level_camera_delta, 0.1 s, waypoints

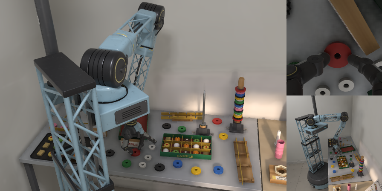R -119 1219 1463, 1 100 1, 80 -2 60, 32, tips 0 -20 176, 30 121 160, 0 36 178, -30 121 160. Base. Camera 2009, -3 51 86, 100 6 0

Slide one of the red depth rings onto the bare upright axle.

R505485500499500501484t500508497i500487509m500487497r500487509 B500500500
